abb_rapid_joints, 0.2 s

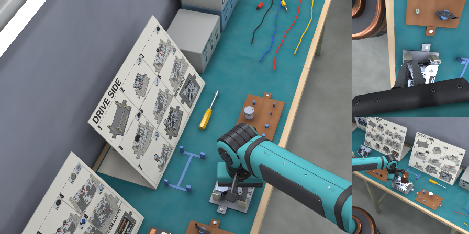R joints 12 -7 119 0 68 43, 549 -104 845, -1 0 -100, 82 58 0, 11. Camera 178 419 2014, 45 -42 -79, -77 -63 -10
MoveAbsJ [12.1,-6.9,119.1,0.0,68.0,42.8], vmax, fine, tool0;
g_MoveTo 11.5;

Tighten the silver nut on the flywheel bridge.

MoveAbsJ [12.2,-7.0,119.2,0.1,67.8,39.0], vmax, fine, tool0;
